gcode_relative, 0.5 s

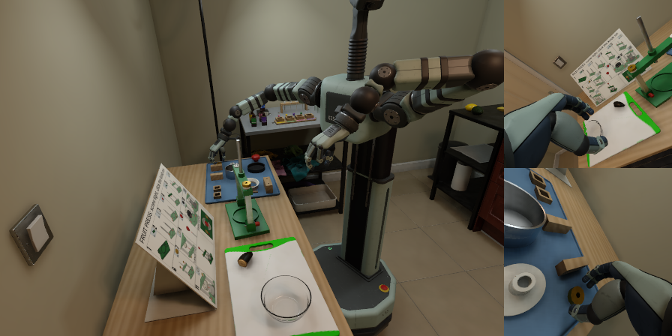R 419 -552 874, -1 1 -100, 100 -2 -1, 40, tips 12 13 104, 20 66 105, 5 65 105, -9 34 55. L 467 233 1162, 7 -11 -99, -98 18 -9, 40, tips 13 -13 104, 19 -65 105, 5 -66 105, -9 -34 55. Base. Camera 999 756 1529, -46 -77 -45, -84 54 -7

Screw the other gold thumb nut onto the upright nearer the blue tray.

T1 G91 G1 X-0.3 Y-0.5 Z-11.7 A0.0 B0.0 C0.0 S40.0
T2 G91 G1 X0.0 Y0.0 Z0.0 A0.0 B0.0 C0.0 S40.1
